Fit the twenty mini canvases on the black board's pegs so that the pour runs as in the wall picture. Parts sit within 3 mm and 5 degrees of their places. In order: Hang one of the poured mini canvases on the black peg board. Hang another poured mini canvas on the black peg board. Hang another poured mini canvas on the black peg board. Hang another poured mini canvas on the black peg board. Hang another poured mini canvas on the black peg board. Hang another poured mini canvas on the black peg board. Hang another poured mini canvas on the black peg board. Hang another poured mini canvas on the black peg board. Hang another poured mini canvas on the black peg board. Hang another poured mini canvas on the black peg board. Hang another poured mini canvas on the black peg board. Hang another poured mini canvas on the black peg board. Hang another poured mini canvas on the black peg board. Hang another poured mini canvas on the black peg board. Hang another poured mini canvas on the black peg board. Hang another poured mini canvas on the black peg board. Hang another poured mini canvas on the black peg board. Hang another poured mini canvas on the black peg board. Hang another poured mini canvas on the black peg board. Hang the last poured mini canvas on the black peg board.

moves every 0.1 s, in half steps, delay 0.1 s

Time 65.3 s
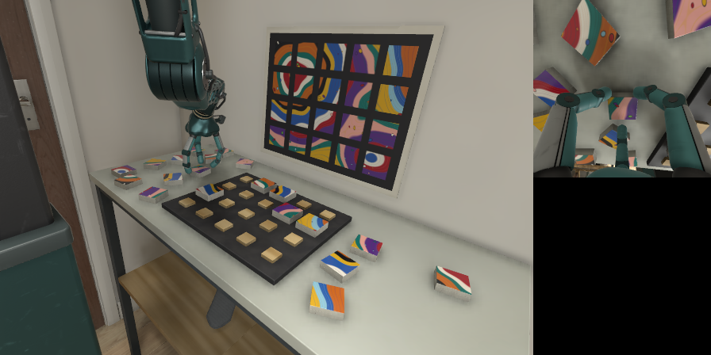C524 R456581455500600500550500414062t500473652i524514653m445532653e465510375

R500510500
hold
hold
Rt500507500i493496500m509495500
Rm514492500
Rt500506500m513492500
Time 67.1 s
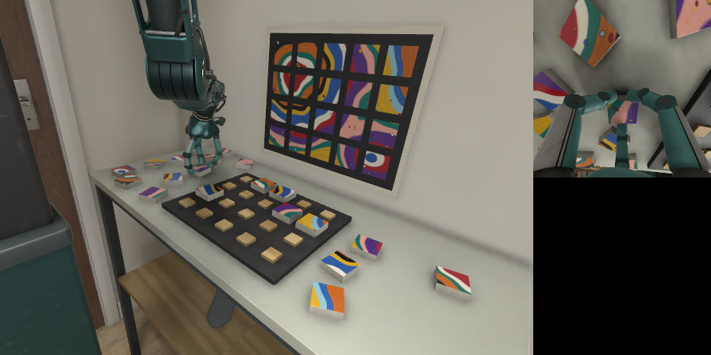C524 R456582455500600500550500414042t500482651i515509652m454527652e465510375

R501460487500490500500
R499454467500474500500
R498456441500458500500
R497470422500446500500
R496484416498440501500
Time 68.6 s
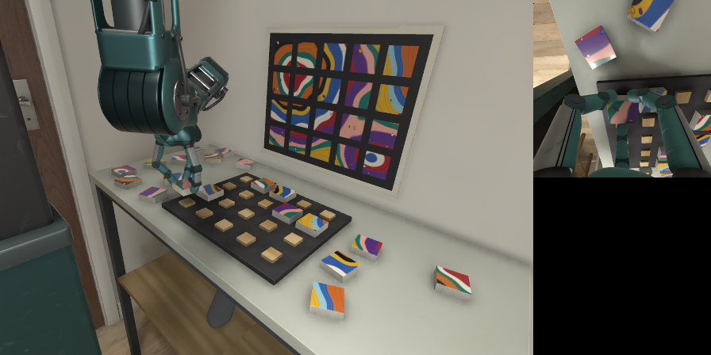C524 R454572402500600501596500528042t500482651i515509652m454527652e464515342

R500510493
hold
R500500500500500500500
R500500500
hold
R500502500
R499510498
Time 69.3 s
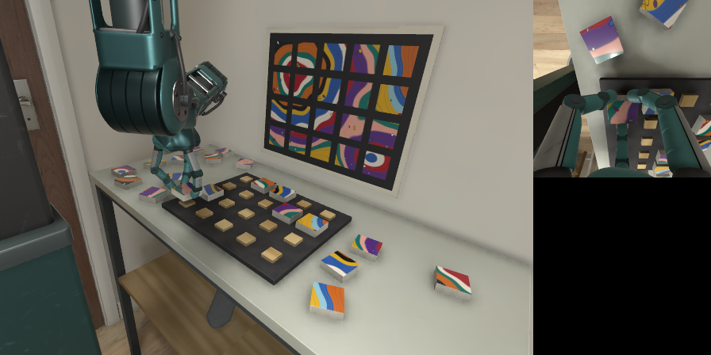C524 R454574401500600500595500532042t500482651i515509652m454527652e464515341

R499518498
R499522498
R500520500
R500516500
R500512500
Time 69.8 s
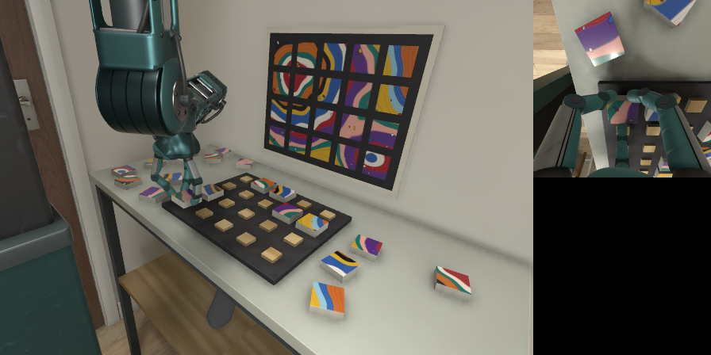C524 R454579401500600500595500532042t500482651i515509652m454527652e464515341

R500508500
hold
hold
Rt500490500i506504500m490506500
Rt500492499i506503499m487508499
Rt500493498m487508499
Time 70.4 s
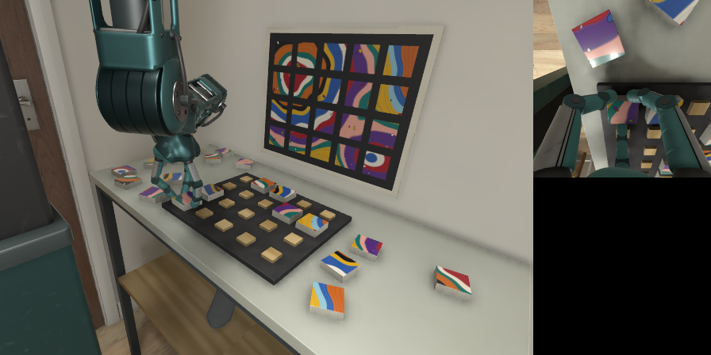C524 R454580401500600500595500532044t500481651i515509652m453527653e464515341

Rt500496500i507504500m493504499
Rt500498502i505503501m501500500
Ri503502501
Rm504498501
Ri500500501
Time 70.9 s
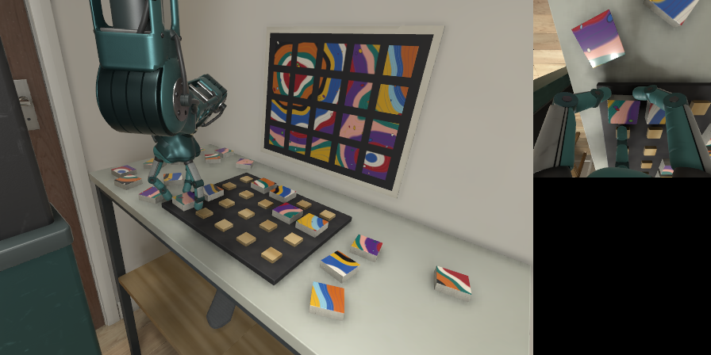C524 R454580401500600500595500532064t500472652i524514652m443533652e464515341

hold
hold
R500488500
R498476501
R492468503500498500500
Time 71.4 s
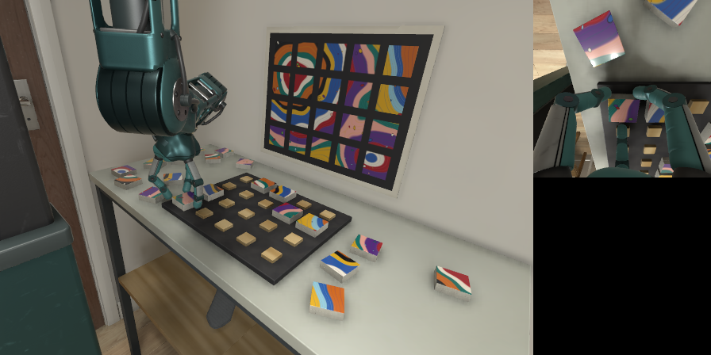C524 R454578401500600500595500532062t500472652i524514653m445532653e464515341

R485464506502494499500
R461466517503484501500
R436472527503472501500
R420486532501464502500
R416500533500462500500
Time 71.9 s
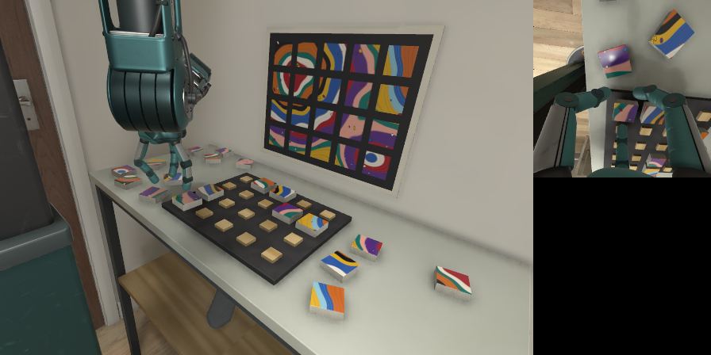C524 R444570405500600502589499546062t500472652i524514653m445532653e465515345

R425516529498464501500
R443524522497470499500
R467524513497482499500
R488520503498492501500
hold
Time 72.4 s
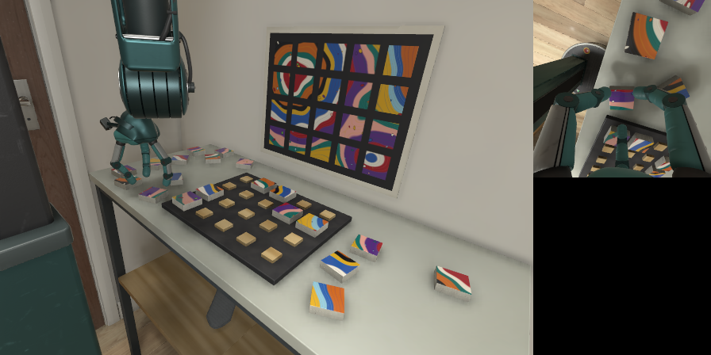C524 R428575411501600500574499567062t500472652i524514653m445532653e461514359

R502504499
hold
hold
R501510502500504500500
R503520501500506500500
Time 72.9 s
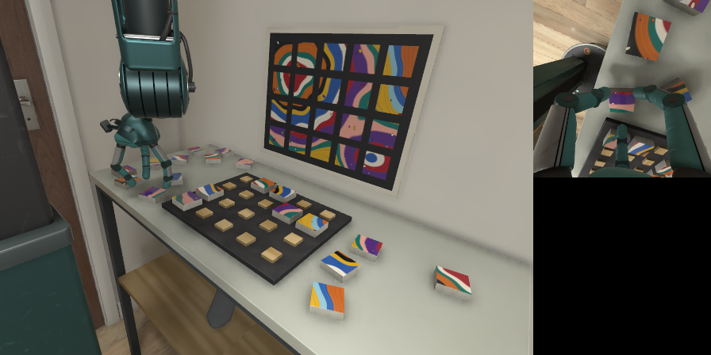C524 R428576411500600500574500567062t500472652i524514653m445532653e461514359

R502526499500506500500
R502526499500504500500
R500524500
R498518501
hold
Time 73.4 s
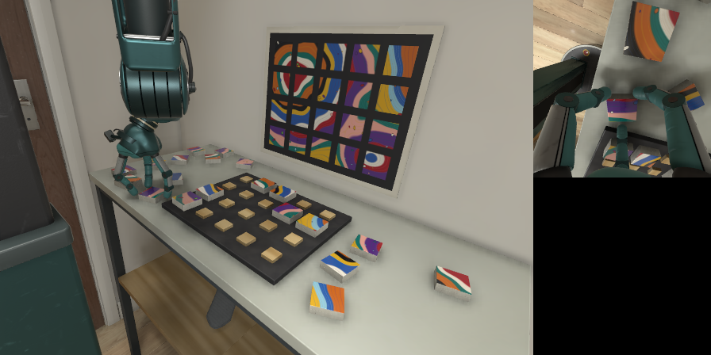C524 R429583411500600500577500564062t500472652i524514653m445532653e461514360

R500502500
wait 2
Rt500508501i493496500m514492501
hold
Rm513492500
Rm511493499
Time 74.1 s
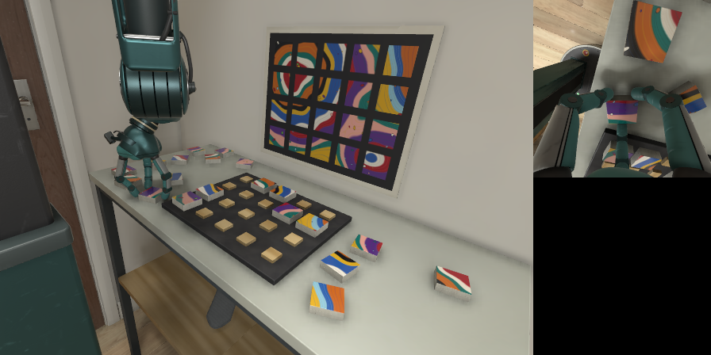C524 R429583411500600500577500564049t500478653i520512653m454527654e461514360

Rt500504499i495497499m513492499
Rt500505498i493496498
Rt500506497i491495497
Rt500507496i490494496
Rt500507495i491495495
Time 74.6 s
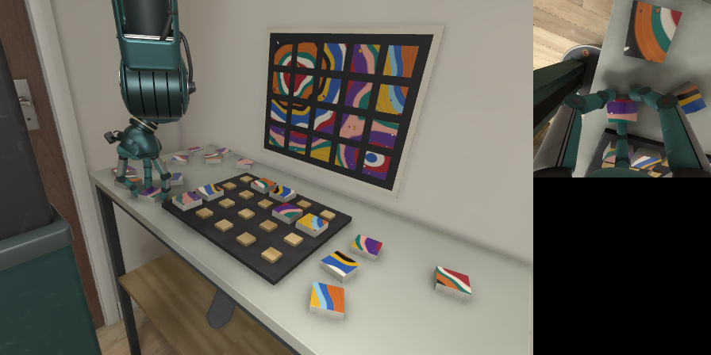C524 R429583411500600500577500564045t500480653i518510653m455526654e461514360

Ri493496496
hold
hold
R500490500
R503476501
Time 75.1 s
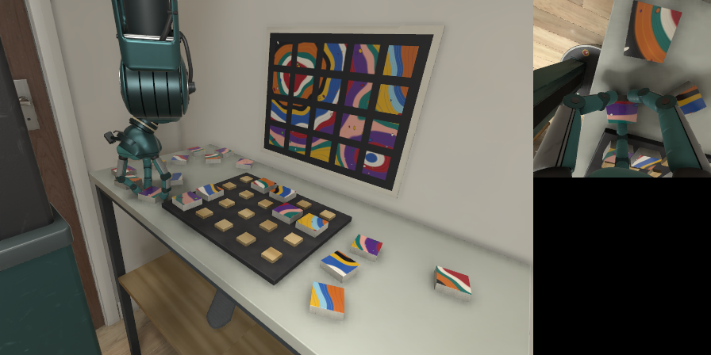C524 R429583411500600500577500564042t500483650i515509652m454527654e461514360

R506464498
R515456497503498501500
R543454495514494503500
R573458494528492505500
R595474491534488501500
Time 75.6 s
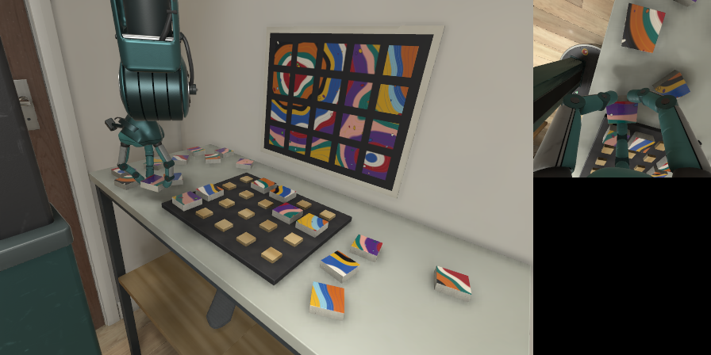C524 R433574411499600504575498566042t500483650i515509652m454527654e462514355

R602490486539482493500
R603498481536474485500
R599502478530470477500
R595502476521464471500
R593502473515460465500
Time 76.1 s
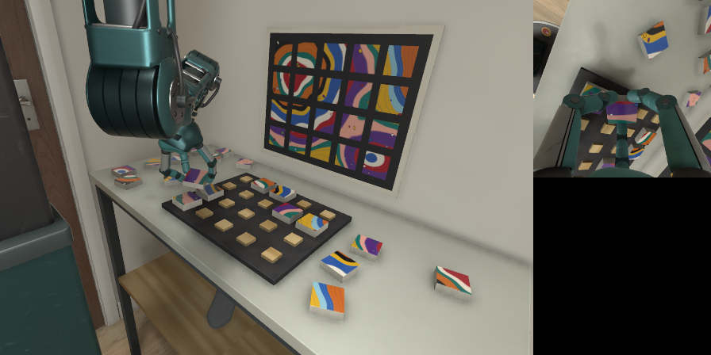C524 R459570407501594535561471574042t500483650i515509652m454527654e464514334

R590504468506458467500
R585504461499456467500
R584502457490456468500
R581502452484456470500
R579502446476458475500
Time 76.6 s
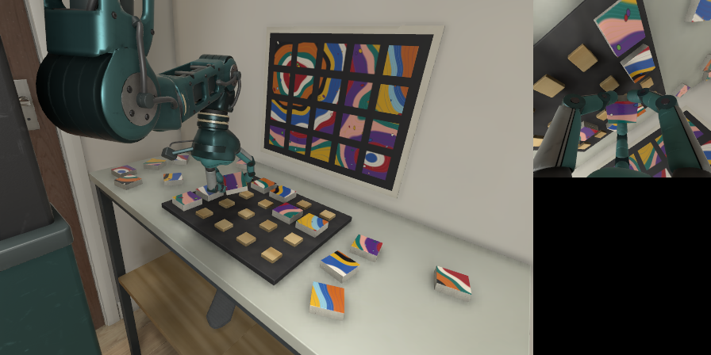C524 R483570398511590542518457588042t500483650i515509652m454527654e458513327

R576504441469462480500
R573502433465466488500
R569500427462470494500
R564500420462476504500
R557500417465482512500
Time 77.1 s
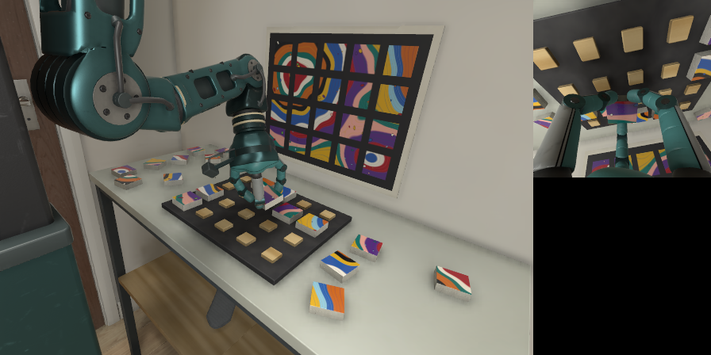C524 R502570380512597521482481597042t500483650i515509652m454527654e454513331

R553506425471486515500
R548512438480486514500
R533516460488490508500
R518516480494494502500
hold
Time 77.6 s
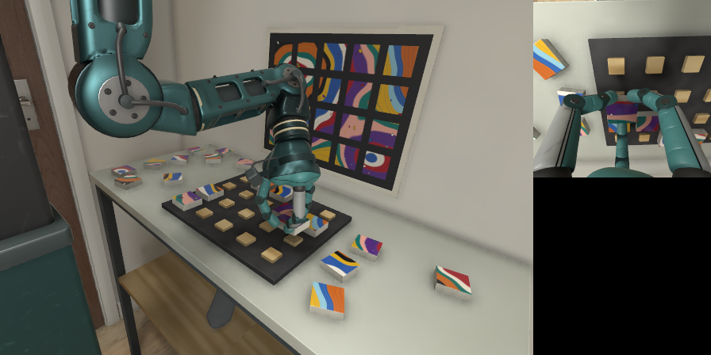C524 R514572362499600501470498595042t500483650i515509652m454527654e456514339

R502504499499498498500
hold
hold
R499510498504500495500
R498518497509500492500
